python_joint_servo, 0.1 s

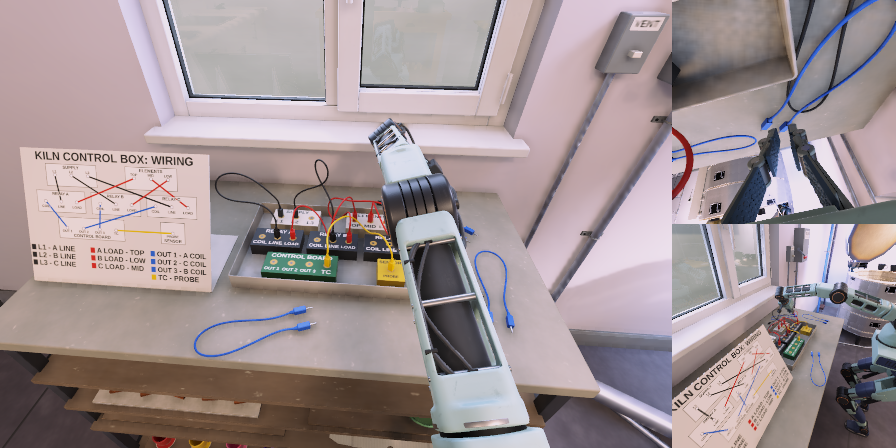R joints -12 69 -15 36 -28 82 -79, 717 -104 55, -1 -67 -74, 100 0 -1, 17. Torso joints 242. Base. Camera 5 142 589, 77 6 -63, 8 -100 0
arm.servo_j([-0.202, 1.200, -0.265, 0.636, -0.489, 1.425, -1.378])
arm.gripper.move(0.017)
torso.move(0.242)
base.move(0.000, 0.000, 0.000)

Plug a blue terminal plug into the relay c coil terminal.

arm.servo_j([-0.203, 1.196, -0.264, 0.655, -0.490, 1.408, -1.369])
